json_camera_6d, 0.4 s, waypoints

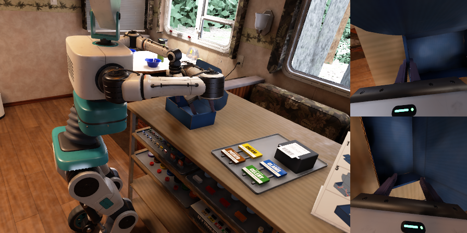R 151 -14 1293, 33 73 60, 88 -47 9, 81. L 9 -97 1453, 5 85 53, 52 43 -74, 9. Base. Camera 628, 11 -89 -45
{"right": {"position": [0.151, -0.014, 1.293], "rotation": [-0.351, -0.498, 0.793, 0.876, -0.474, 0.090], "gripper": 0.081}, "left": {"position": [0.009, -0.097, 1.453], "rotation": [0.850, -0.311, 0.425, 0.525, 0.429, -0.735], "gripper": 0.009}, "base": [0.000, 0.000, 0.000]}

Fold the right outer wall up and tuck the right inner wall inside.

{"right": {"position": [0.152, 0.009, 1.299], "rotation": [-0.354, -0.458, 0.815, 0.870, -0.481, 0.108], "gripper": 0.080}, "left": {"position": [0.006, -0.100, 1.459], "rotation": [0.852, -0.307, 0.424, 0.522, 0.436, -0.733], "gripper": 0.006}, "base": [0.000, 0.000, 0.000]}
